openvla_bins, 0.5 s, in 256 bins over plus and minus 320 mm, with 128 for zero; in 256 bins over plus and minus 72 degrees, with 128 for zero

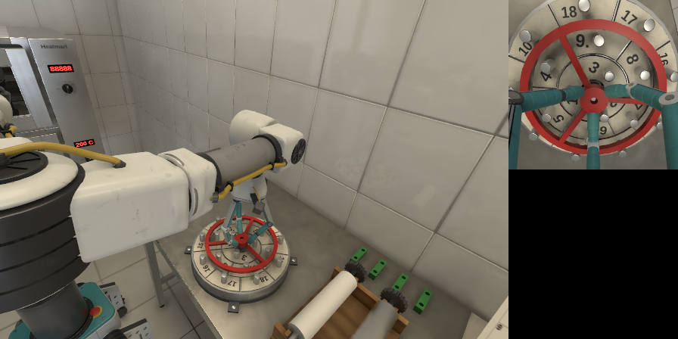R -30 176 626, -10 85 52, -97 -21 16, 29, tips 0 -19 198, 18 11 199, -19 11 199. Base. Camera 543, 7 -86 -51

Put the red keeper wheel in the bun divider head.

128 132 130 128 128 128 20 128 128 128 128 128 128 128 128 128 128 128 128
